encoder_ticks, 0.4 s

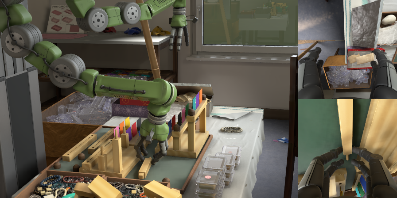R joints -11 13 30 41 153 118 -36, 490 -60 32, -25 17 -95, -96 -14 23, 21, tips 18 -18 147, 18 19 147, -18 17 146, -18 -17 147. L joints 57 31 51 28 123 144 156, 383 668 294, 0 0 -100, 0 -100 0, 126, tips 18 74 147, 18 -74 147, -18 -74 147, -18 74 147. Torso joints 736. Base. Camera 980 -1340 621, -34 90 -27, 94 35 -3
1922,2199,2388,2512,3785,3395,1639,21,18,-18,147,18,19,147,-18,17,146,-18,-17,147,2701,2404,2632,2368,3450,3684,3821,126,18,74,147,18,-74,147,-18,-74,147,-18,74,147,736,0,0,2048

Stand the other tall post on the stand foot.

1918,2144,2484,2534,3692,3492,1540,18,18,-17,147,18,18,147,-18,18,146,-18,-17,147,2701,2403,2634,2368,3450,3684,3820,126,18,74,147,18,-74,147,-18,-74,147,-18,74,147,736,0,0,2048
